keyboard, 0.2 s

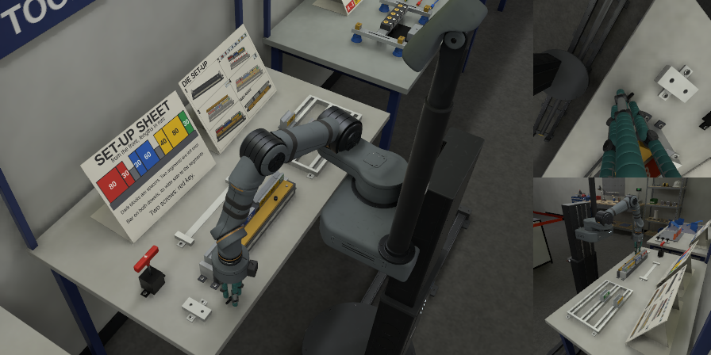R -91 1431 867, 0 100 0, -71 0 -71, 28. Base. Camera 2295, 0 73 68, 100 0 0

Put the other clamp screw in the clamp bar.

> x15
